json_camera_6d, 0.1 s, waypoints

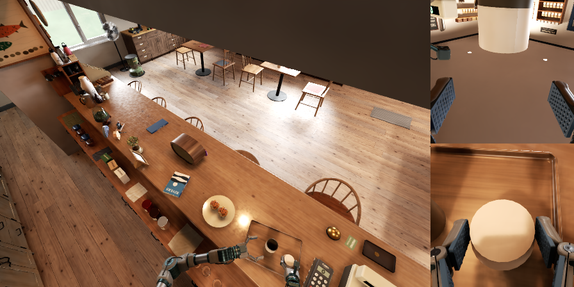R 452 719 1100, 25 -16 96, 96 18 -22, 68. L 264 606 1054, 98 -16 10, -18 -72 67, 94. Base. Camera 1383, -4 -67 -74
{"right": {"position": [0.452, 0.719, 1.100], "rotation": [0.137, -0.971, -0.196, 0.959, 0.180, -0.220], "gripper": 0.068}, "left": {"position": [0.264, 0.606, 1.054], "rotation": [0.033, 0.675, 0.737, -0.182, -0.721, 0.669], "gripper": 0.094}, "base": [0.000, 0.000, 0.000]}

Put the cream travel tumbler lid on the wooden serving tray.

{"right": {"position": [0.454, 0.730, 1.112], "rotation": [0.137, -0.970, -0.199, 0.959, 0.180, -0.217], "gripper": 0.058}, "left": {"position": [0.242, 0.601, 1.041], "rotation": [0.032, 0.678, 0.734, -0.175, -0.719, 0.672], "gripper": 0.095}, "base": [0.000, 0.000, 0.000]}
